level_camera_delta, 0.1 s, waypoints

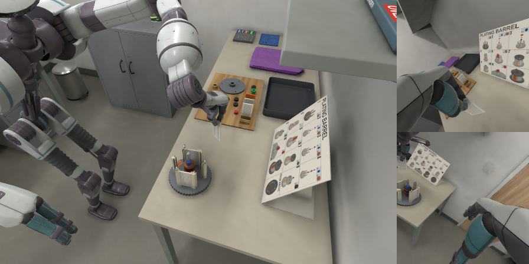R -362 504 193, 0 100 0, 96 0 -27, 119, tips 21 -14 152, 30 130 154, 6 130 155. L 63 610 626, 7 99 10, -66 12 -74, 0, tips 21 -48 153, 25 -64 155, 9 -56 79. Base. Camera 844, -1 73 68, 100 2 0

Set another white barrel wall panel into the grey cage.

R500500500500500500500i500500500m500500500 L462483451497519501500t507465484i507534482m500500500 B501501500
